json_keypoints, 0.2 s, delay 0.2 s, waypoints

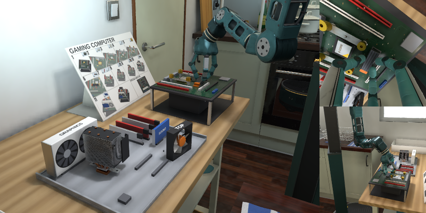R 248 -324 136, 2 1 -100, -83 55 -2, 24, tips 0 -29 153, 14 8 150, -14 8 150. Base. Camera 434 757 488, -1 -91 -41, -100 1 0
{"arm": {"points": [245.4, -325.2, 255.9, 266.7, -336.7, 136.3, 229.5, -312.2, 135.6], "thumb": [0.0, -29.4, 153.3], "index": [13.8, 7.9, 150.4], "middle": [-14.2, 8.2, 150.1]}, "base": [0.0, 0.0, 0.000]}

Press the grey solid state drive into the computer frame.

{"arm": {"points": [246.1, -323.6, 260.4, 268.7, -338.0, 140.9, 227.6, -311.0, 140.0], "thumb": [0.0, -30.0, 153.3], "index": [16.8, 9.9, 150.4], "middle": [-18.2, 10.2, 150.0]}, "base": [1.2, 0.0, 0.000]}
